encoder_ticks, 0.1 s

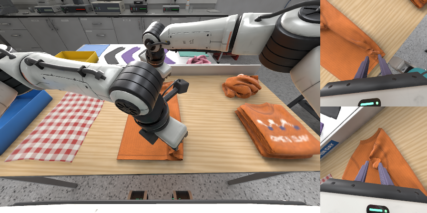R joints 106 2 -109 67 -85 69 -73, 600 22 81, 34 3 -94, -63 -74 -25, 37. L joints 94 19 -85 127 87 -82 68, 298 -30 78, 11 -24 -96, -67 -74 11, 35. Torso joints 262. Base. Head 0 49. Camera 148 0 428, 66 0 -75, 0 -100 0
3259,2074,807,2813,1085,2838,1216,37,3120,2261,1085,3497,3034,1118,2825,35,262,0,0,2048,2047,2603

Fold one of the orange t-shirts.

3253,2082,811,2810,1087,2843,1120,37,3130,2216,1081,3463,3051,1094,2915,35,262,0,0,2048,2048,2603
